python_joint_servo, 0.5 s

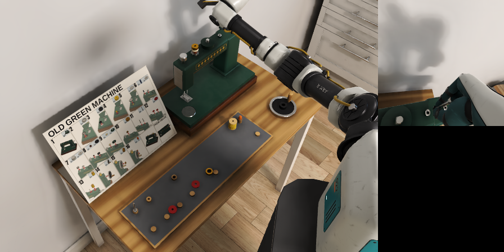R joints 38 53 52 14 -69 42, 429 -771 309, 2 -6 -100, 34 -94 6, 0, tips 15 38 124, 16 55 126, 6 44 65, -10 42 58, -22 41 53. Torso joints 427. Base. Camera 261 391 1222, 15 -59 -80, -97 -24 0
arm.servo_j([0.660, 0.929, 0.904, 0.240, -1.213, 0.738])
arm.gripper.move(0.000)
arm.move_thumb(0.015, 0.038, 0.124)
arm.move_index(0.016, 0.055, 0.126)
arm.move_middle(0.006, 0.044, 0.065)
arm.move_ring(-0.010, 0.042, 0.058)
arm.move_little(-0.022, 0.041, 0.053)
torso.move(0.427)
base.move(0.000, 0.000, 0.000)

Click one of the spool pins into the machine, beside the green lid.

arm.servo_j([0.652, 0.923, 0.894, 0.230, -1.194, 0.745])
arm.move_thumb(0.016, 0.046, 0.122)
arm.move_index(0.017, 0.047, 0.124)
arm.move_ring(-0.011, 0.042, 0.057)
arm.move_little(-0.021, 0.041, 0.053)
